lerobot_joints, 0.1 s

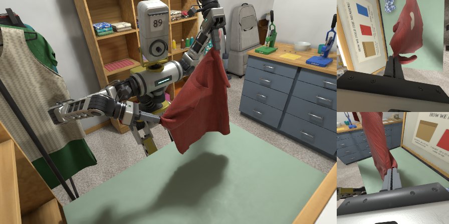R joints 109 91 -85 117 -45 54 -47, 410 -252 1107, 49 77 -41, 87 -45 20, 2. L joints 154 18 -104 70 -50 86 -62, 430 38 1307, 51 -27 -82, -74 35 -57, 2. Torso joints 323. Base. Camera 895 -536 1523, -67 47 -57, 61 79 -7
{"right_j1.pos": 109.5, "right_j2.pos": 90.8, "right_j3.pos": -85.2, "right_j4.pos": 116.9, "right_j5.pos": -45.4, "right_j6.pos": 54.1, "right_j7.pos": -46.7, "right_grip.pos": 2, "left_j1.pos": 153.9, "left_j2.pos": 18.4, "left_j3.pos": -104.3, "left_j4.pos": 69.7, "left_j5.pos": -50.4, "left_j6.pos": 85.8, "left_j7.pos": -61.9, "left_grip.pos": 2, "t1.pos": 322.7, "forward.pos": 0.0, "left.pos": 0.0, "turn_left.pos": 0.0}

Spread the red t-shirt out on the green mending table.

{"right_j1.pos": 105.1, "right_j2.pos": 92.2, "right_j3.pos": -88.5, "right_j4.pos": 122.3, "right_j5.pos": -43.7, "right_j6.pos": 45.4, "right_j7.pos": -50.5, "right_grip.pos": 0, "left_j1.pos": 153.4, "left_j2.pos": 15.1, "left_j3.pos": -103.7, "left_j4.pos": 66.3, "left_j5.pos": -51.1, "left_j6.pos": 88.4, "left_j7.pos": -66.7, "left_grip.pos": 0, "t1.pos": 322.7, "forward.pos": 0.0, "left.pos": 0.0, "turn_left.pos": 0.0}
